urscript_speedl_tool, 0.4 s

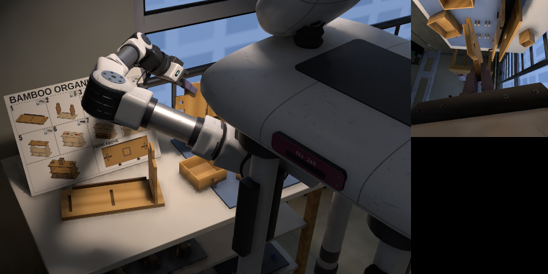R -15 817 1396, 66 71 25, -57 26 78, 8. Base. Camera 1081, 2 58 82, 100 -3 0

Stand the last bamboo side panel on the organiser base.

speedl(in_tool([0.105, 0.004, -0.182, 0.09, 0.44, -0.58]), a=5)
rq_move(255)
set_base([0.000, 0.000, 0.000])
